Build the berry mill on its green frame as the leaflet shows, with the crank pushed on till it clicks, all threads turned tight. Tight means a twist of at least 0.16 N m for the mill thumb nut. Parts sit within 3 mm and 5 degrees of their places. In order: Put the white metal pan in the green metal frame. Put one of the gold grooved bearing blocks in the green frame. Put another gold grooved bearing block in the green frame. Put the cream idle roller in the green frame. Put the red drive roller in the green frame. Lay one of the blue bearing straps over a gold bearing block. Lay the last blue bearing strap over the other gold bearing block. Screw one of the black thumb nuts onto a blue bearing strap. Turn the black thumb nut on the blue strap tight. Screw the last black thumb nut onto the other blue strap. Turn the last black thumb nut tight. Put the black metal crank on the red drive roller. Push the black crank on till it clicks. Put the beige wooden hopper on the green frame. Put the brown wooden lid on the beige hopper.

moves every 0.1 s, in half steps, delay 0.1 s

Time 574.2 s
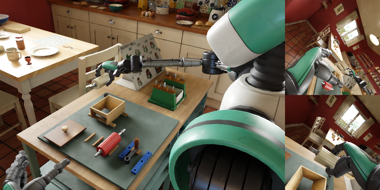C532 R460631499459588523424453545044t515515625i523574625m506574625r490543556l478542551e583590471 L446605343522492597597488477096t515512623i521394624m504394625r487393622l472396602e536644301

R552496601510500515500e544498507
R563500595510500515500e550504504
R570498588509500514500e552504501
R582500580507500513500e558508498
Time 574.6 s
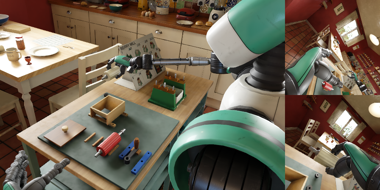C532 R472631520450582529429443542044t515515625i523574625m506574625r490543556l478542551e593590471 L446605343522492597597488477096t515512623i521394624m504394625r487393622l472396602e536644301

R590498571507500513500e564512495
R597498561507500513500e569516489
R602500553506502511500
R605500544506502508500
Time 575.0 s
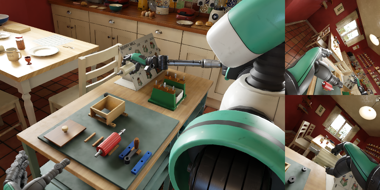C532 R488631532444576532434436539044t515515625i523574625m506574625r490543556l478542551e603592470 L446605343522492597597488477096t515512623i521394624m504394625r487393622l472396602e536644301

R608500538506500508500
R609496534504500507500t501536490i499483496
R613496530504500507500
R613494527
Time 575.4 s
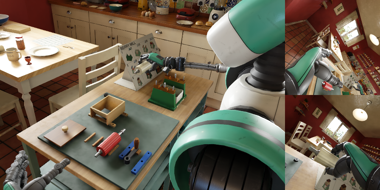C532 R511632540440572535438431537044t514515625i523574625m506574625r490543556l478542551e617597465 L446605343522492597597488477096t515512623i521394624m504394625r487393622l472396602e536644301

R615498523503502506500
R606504520
R596518516501502504500
R577528513
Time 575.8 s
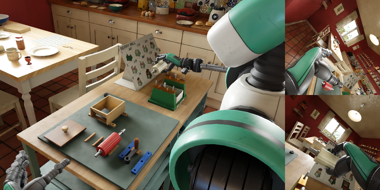C532 R533632544438570536440428535044t514515624i524573625m506574625r490543556l478542551e630597459 L446605343522492597597488477096t515512623i521394624m504394625r487393622l472396602e536644301

R552540509t504536490
R528548505500500500500
R513554501
R503552500
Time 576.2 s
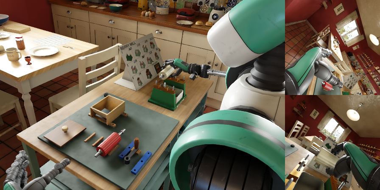C532 R543642546437569536441428535044t514515625i524573625m506574625r490543556l478542551e632601455 L446605343522492597597488477096t515512623i521394624m504394625r487393622l472396602e536644301

R499542499
R499524499
R501508499
R501498499
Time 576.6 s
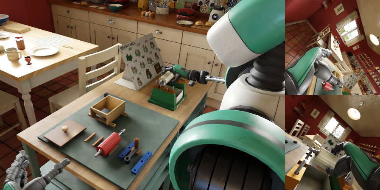C532 R543650546437569537441428535044t515515625i524573625m506574625r490543556l478542551e628607454 L446605343522492597597488477096t515512623i521394624m504394625r487393622l472396602e536644301

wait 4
R501494499
hold
hold
hold
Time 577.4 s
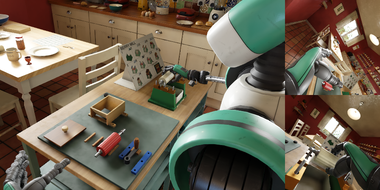C532 R543649546438569537441428535044t515515625i524573625m506574625r490543556l478542551e629607454 L446605343522492597597488477096t515512623i521394624m504394625r487393622l472396602e536644301

R499502496500502500500
R499508496499502501500
R499512496499502501500
R500510497
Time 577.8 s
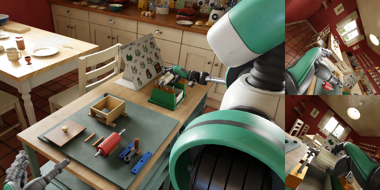C532 R543651546438569537441428536044t515515625i524573625m506574625r490543556l478542551e628608454 L446605343522492597597488477096t515512623i521394624m504394625r487393622l472396602e536644301

hold
hold
hold
R500502500t504536489
R501506499
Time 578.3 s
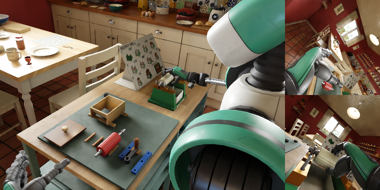C532 R543652545438569537442428537044t515515625i524573625m506574625r490543556l478542551e628609453 L446605343522492597597488477096t515512623i521394624m504394625r487393622l472396602e536644301

R501512499
R501512499
R500512500
R500506500
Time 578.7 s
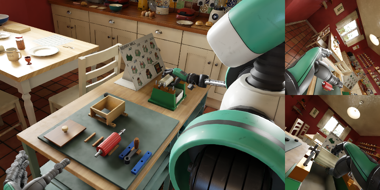C532 R543655546438569537442427537044t515515624i524573625m506574625r490543556l478542551e626611453 L446605343522492597597488477096t515512623i521394624m504394625r487393622l472396602e536644301

R501500499
R501498499
hold
hold
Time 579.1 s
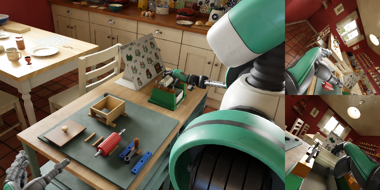C532 R543656546438569537442427537044t515515624i524573625m506574625r490543556l478542551e626611453 L446605343522492597597488477096t515512623i521394624m504394625r487393622l472396602e536644301

R501498499t503528494i499487497m499487496
Rt501510499i500496499m500496499
Rt500499500i500501500m500501500
Rt500499500i500501500m500501500
R500500500t500499500i500502500m500502500
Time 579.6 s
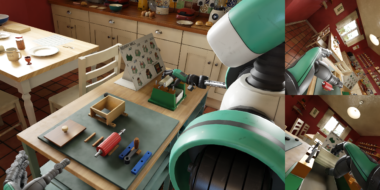C532 R543656546438569537442427537048t515512624i524575625m506575625r490543556l478542551e626611453 L446605343522492597597488477096t515512623i521394624m504394625r487393622l472396602e536644301

Rt500499500i500502500m500502500
Rt500496499i500506500m500505500r500499502l500499501
Rt500492499i500511500m500510500r500497503
Rt500492500i500512500m500512500r500498506l501498505
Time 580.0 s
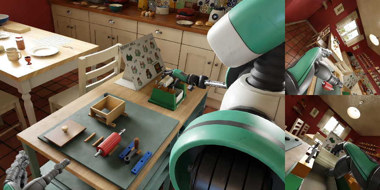C532 R543656546438569537442427537054t515510624i524579625m506579625r490542556l478541551e626611453 L446605343522492597597488477096t515512623i521394624m504394625r487393622l472396602e536644301

Rt500495500r500499504l501499504
Rt500499501r500500503l501498504
Rr500501504l500499505
hold
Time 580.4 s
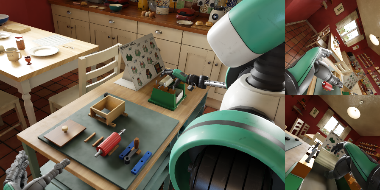C532 R543656546438569537442427537071t515503624i524589625m506589625r490540562l479539556e626611453 L446605343522492597597488477096t515512623i521394624m504394625r487393622l472396602e536644301

Rr500501503
Rr500500502
hold
R501498499r500499501
R501496499
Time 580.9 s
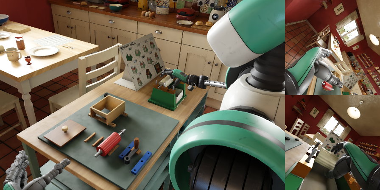C532 R543656546438569537442427537070t515504625i524589625m506589625r490541566l478539560e626611453 L446605343522492597597488477096t515512623i521394624m504394625r487393622l472396602e536644301

R506492497
R513480493
R522468486
R531452480
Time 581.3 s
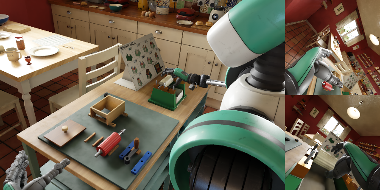C532 R545653545438569537442428537070t515504625i524589625m506589625r490540566l478539560e628610453 L446605343522492597597488477096t515512623i521394624m504394625r487393622l472396602e536644301

R537442477
R531434480
R517434483
R491438486
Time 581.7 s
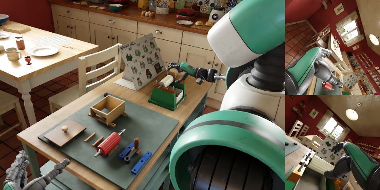C532 R552641540438569537442428537070t515504625i524589625m506589625r490540566l478539560e639602449 L446605343522492597597488477096t515512623i521394624m504394625r487393622l472396602e536644301

R467444488
R443452486499500499500
R426462484
R411478477500500497500
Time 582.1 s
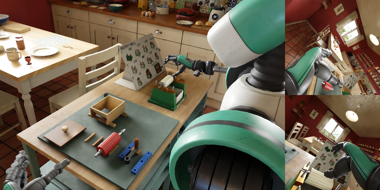C532 R544630537438570537441428537070t515504625i524589625m506589625r490540566l478539560e642596450 L446605343522492597597488477096t515512623i521394624m504394625r487393622l472396602e536644301

R398490473499500496500
R391496469497500494500
R391498466497500494500
R391498460497500494500
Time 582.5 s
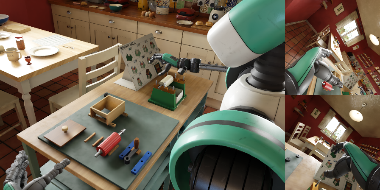C532 R523629531441572535439431538070t515504625i524589625m506589625r490540566l478539560e634595457 L446605343522492597597488477096t515512623i521394624m504394625r487393622l472396602e536644301

R393498455496500493500
R398498447494500492500
R402498443494500492500
R405498435493498490500
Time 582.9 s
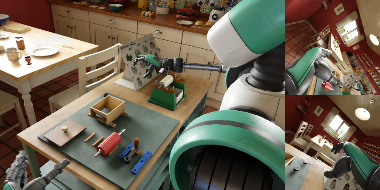C532 R499629520445577533435436541070t515504625i524589625m506589625r490540566l478539560e619596465 L446605343522492597597488477096t515512623i521394624m504394625r487393622l472396602e536644301

R410498426493498490500
R420498416493498487500e441518509
R431498407491500486500e445520505
R444496403491500486500e449522501
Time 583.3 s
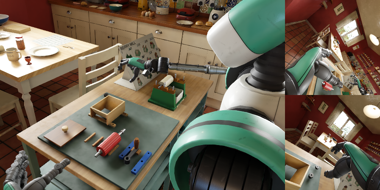C532 R484629506451583529430444543070t515504625i524589625m506589625r490540566l478539560e609599467 L446605343522492597597488477096t515512623i521394624m504394625r487393622l472396602e536644301

R454500396491500486500e452526495
R463500392491498486500
R472504389491498486500
R482514390491500486500
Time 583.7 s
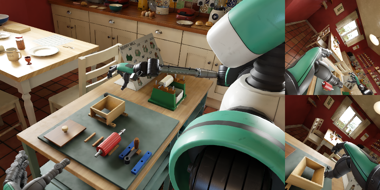C532 R475629484460589523424454546070t515504625i524589625m506589625r490540566l478539560e599603466 L446605343522492597597488477096t515512623i521394624m504394625r487393622l472396602e536644301

R487524393491500486500
R492538397491500486500
R496550401491500486500e467530479
R502562407493500487500
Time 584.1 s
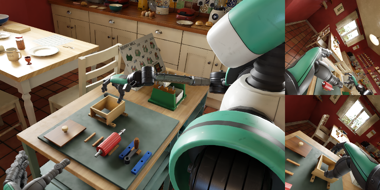C532 R473637459470594517420466549070t515504625i524589625m506589625r490540566l478539560e589612461 L446605343522492597597488477096t515512623i521394624m504394625r487393622l472396602e536644301

R503568411494498489500
R505576415494498489500
R503578419494500489500
R505576426493500490500
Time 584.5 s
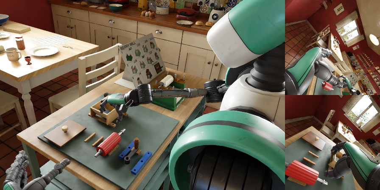C532 R474650443477596513418473550070t515504625i524589625m506589625r490540566l478539560e585618456 L446605343522492597597488477096t515512623i521394624m504394625r487393622l472396602e536644301

R504568436494500492500
R505550455496500493500
R503532472
R501514487
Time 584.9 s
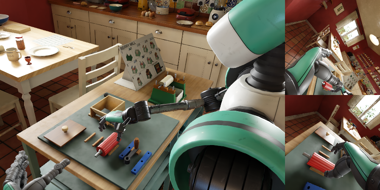C532 R475662431482598510416480551070t515504625i524589625m506589625r490540566l478539560e582624449 L446605343522492597597488477096t515512623i521394624m504394625r487393622l472396602e536644301

R501504496
hold
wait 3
R499508501e496496504
R497516503
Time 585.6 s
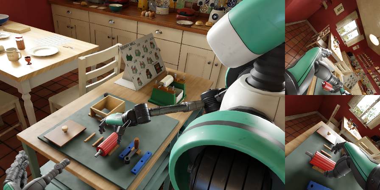C532 R475664430482598510416480551070t515504625i524589625m506589625r490540566l478539560e582625448 L446605343522492597597488477096t515512623i521394624m504394625r487393622l472396602e536644301

R496528504
R496534504
R496536504
R494532503
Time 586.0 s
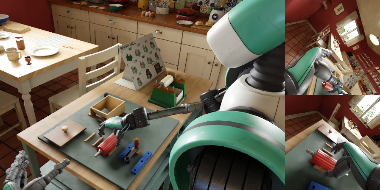C532 R474670431483598510416480551070t515504625i524589625m506589625r490540566l478539560e582626448 L446605343522492597597488477096t515512623i521394624m504394625r487393622l472396602e536644301

R496526501
R497520500
hold
hold
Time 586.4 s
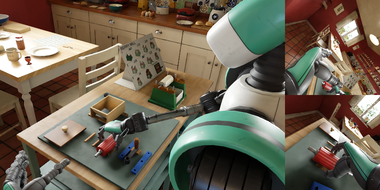C532 R473675431482598510416480551070t515504625i524589625m506589625r490540566l478539560e582627446 L446605343522492597597488477096t515512623i521394624m504394625r487393622l472396602e536644301

hold
R501500501t500503500i500494500m500495500
hold
Rt500503500i500494500m500495500
Rt500503500i500494500m500495500
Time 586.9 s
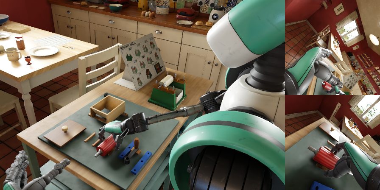C532 R473675431482598510416480551063t515506625i524584625m506585625r490540566l478539560e582627446 L446605343522492597597488477096t515512623i521394624m504394625r487393622l472396602e536644301

Rt500503500i500495500m500495500
Rt500503500i500495500m500495500
Rt500503500i500495500m500495500
Rt500504500i500495500m500495500
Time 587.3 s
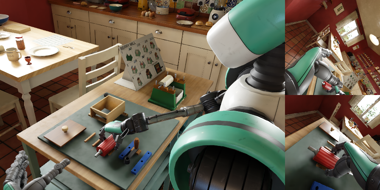C532 R473675431482598510416480551054t515509625i524578625m506579625r490540566l478539560e582627446 L446605343522492597597488477096t515512623i521394624m504394625r487393622l472396602e536644301

Ri500495500m500495500
Rt500504500i500501500m500495500
Rt500499500m500495500
Rt500505499i499497499m500498499
Rt501519497i499489498m500492497r500500498l501501498
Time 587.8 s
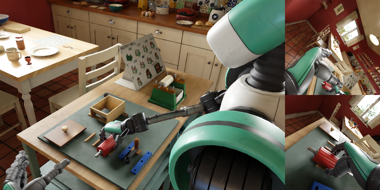C532 R473675431482598510416480551049t515511625i524576625m506574626r490540566l478539560e582627446 L446605343522492597597488477096t515512623i521394624m504394625r487393622l472396602e536644301

R500500500t502532493i498484497m500486495r500500497
R500492500t503535492i499484497m500484495r500500497l501501497
R500480500t503535491i498482496m499482494r500500497
R497456500t503535491r500500497l500500498
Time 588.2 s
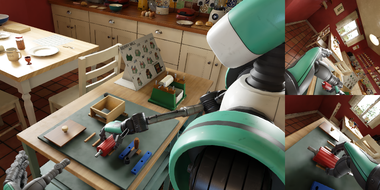C532 R473675431483598509416480551044t515514624i523573625m507573625r490540564l479540557e582627446 L446605343522492597597488477096t515512623i521394624m504394625r487393622l472396602e536644301

R497434500r500500497l500500498
R499428499r500500497l500500498
R501442499e490484516
R501464499r500501497l500501498
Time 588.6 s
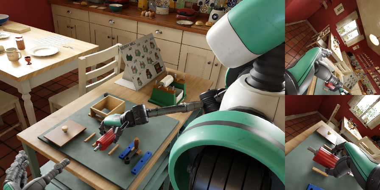C532 R473664431482598510416480551044t515514625i523573625m506572625r490540560l479540555e581625448 L446605343522492597597488477096t515512623i521394624m504394625r487393622l472396602e536644301

hold
hold
R500496500r500501498l500501498
hold
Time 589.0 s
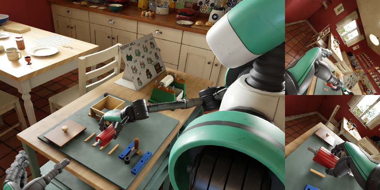C532 R473660431482598510416480551044t515514625i523572625m506572625r490541557l478541552e580624450 L446605343522492597597488477096t515512623i521394624m504394625r487393622l472396602e536644301

R500492506
R500484514501500501500t502536491r499502499
R499468530503500503500
R498448548504498507500
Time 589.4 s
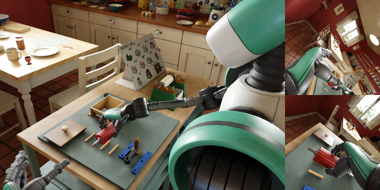C532 R473657434482598511416479551044t515513625i523572625m506572625r490543556l478542551e581623451 L446605343522492597597488477096t515512623i521394624m504394625r487393622l472396602e536644301

R498434565506498511500
R498428579507500513500
R500428586507500513500
R500430592506500514500e530458535
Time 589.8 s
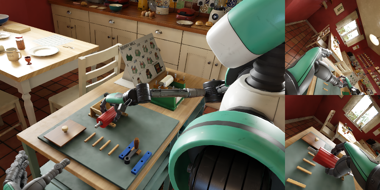C532 R472646448475596514418471549044t515513625i523572625m506572625r490543556l478542551e584618456 L446605343522492597597488477096t515512623i521394624m504394625r487393622l472396602e536644301

R502436595507498515500e534458534
R504444599507500515500e537460528
R508458603510500515500e538466524
R513468607509500517500e543468519
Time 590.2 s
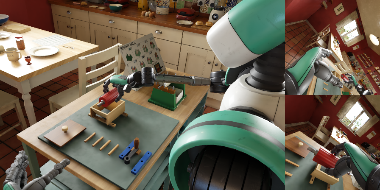C532 R472634468465592519421460547044t515513625i523572625m506572625r490543556l478542551e591610463 L446605343522492597597488477096t515512623i521394624m504394625r487393622l472396602e536644301

R520482609509498517500e545474514
R527488610509498517500e547476509
R537496606512500517500e547478507
R545498603510500518500e547478504
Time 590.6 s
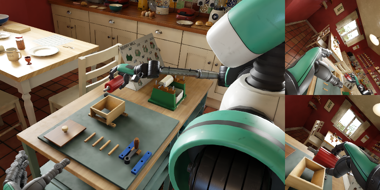C532 R476630491454585524426448543044t515513625i523572625m506572625r490543556l478542551e600604466 L446605343522492597597488477096t515512623i521394624m504394625r487393622l472396602e536644301

R556498597509500517500e550480501
R566498593509500517500e551484497
R576500583509500514500
R583498575509500514500t501536490i499483496m500484495
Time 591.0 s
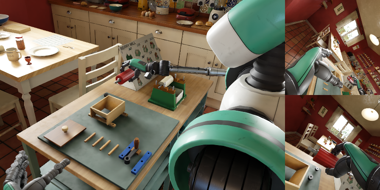C532 R487631511444577530433437539044t515513625i523572625m506572625r490543556l478542551e611600466 L446605343522492597597488477096t515512623i521394624m504394625r487393622l472396602e536644301

R591498567507500513500
R598500560507500513500
R602496553506500511500
R607498545506500508500
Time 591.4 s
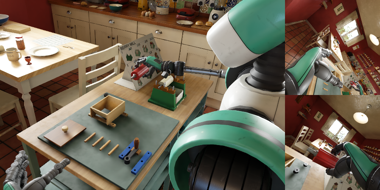C532 R509631526436570533440428535044t513513624i524572625m506572625r490543556l478542551e625602459 L446605343522492597597488477096t515512623i521394624m504394625r487393622l472396602e536644301

R607494540506500508500
R608496536506500508500t505536491
R609496531504500507500
R611498527503500506500
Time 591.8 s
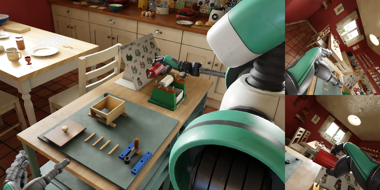C532 R528630533433565535443424532044t513513624i524571625m506572625r490543556l478542551e633603454 L446605343522492597597488477096t515512623i521394624m504394625r487393622l472396602e536644301

R605504524501500504500
R594516522501502504500
R572528518
R550540512
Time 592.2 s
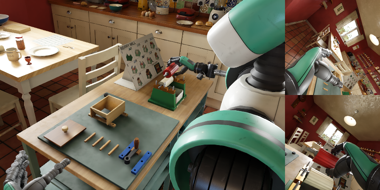C532 R549633538431563536445422531044t514513624i524571625m506572625r490543556l478542551e640602448 L446605343522492597597488477096t515512623i521394624m504394625r487393622l472396602e536644301

R527546507
R513554501
R503550500
R499540499
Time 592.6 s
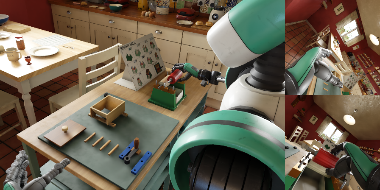C532 R555643540431563536446422531044t514513624i524571625m506572625r490543556l478542551e638607447 L446605343522492597597488477096t515512623i521394624m504394625r487393622l472396602e536644301

R499524499
hold
hold
hold
